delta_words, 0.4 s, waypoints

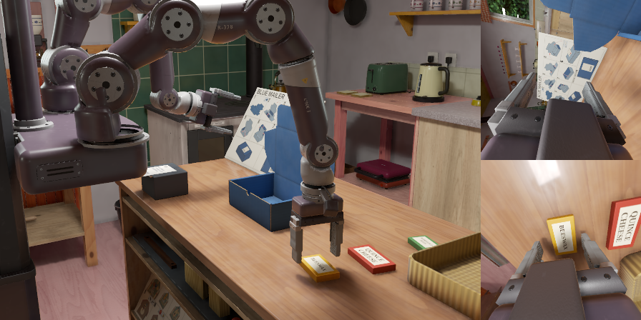R 154 471 976, 0 100 0, 95 0 32, 78. L -31 271 1503, 81 30 51, -27 95 -15, 94. Base. Camera 516, 0 26 96, 100 1 0

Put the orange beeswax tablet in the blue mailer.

R right 1 down 30 near 2 tipaway 0 L near 1 B500500500
